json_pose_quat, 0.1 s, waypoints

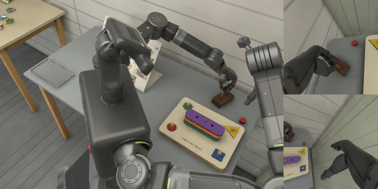R 456 -112 459, 0 0 -100, 100 0 0, 96, tips 15 -12 123, 21 106 124, 4 106 125, -13 107 122, -28 104 102. L 602 203 129, 0 0 -100, -98 22 0, 12, tips 16 -33 124, 24 -60 125, 6 -59 125, -10 -41 58, -21 -39 53. Base. Camera -47 -445 1010, 19 62 -76, 96 -28 1
{"right": {"position": [0.456, -0.112, 0.459], "rotation": [0.001, -0.708, -0.707, -0.001], "gripper": 0.096, "thumb": [0.015, -0.012, 0.123], "index": [0.021, 0.106, 0.124], "middle": [0.004, 0.106, 0.125], "ring": [-0.013, 0.107, 0.122], "little": [-0.028, 0.104, 0.102]}, "left": {"position": [0.602, 0.203, 0.129], "rotation": [0.001, -0.625, 0.781, 0.000], "gripper": 0.012, "thumb": [0.016, -0.033, 0.124], "index": [0.024, -0.060, 0.125], "middle": [0.006, -0.059, 0.125], "ring": [-0.010, -0.041, 0.058], "little": [-0.021, -0.039, 0.053]}, "base": [0.000, 0.000, 0.000]}

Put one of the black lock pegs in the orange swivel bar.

{"right": {"position": [0.455, -0.113, 0.459], "rotation": [0.000, -0.707, -0.707, 0.001]}, "left": {"position": [0.598, 0.201, 0.147], "rotation": [0.001, -0.626, 0.779, 0.002], "gripper": 0.000, "thumb": [0.016, -0.046, 0.120], "index": [0.023, -0.054, 0.123], "middle": [0.006, -0.053, 0.122]}, "base": [0.000, -0.001, 0.000]}
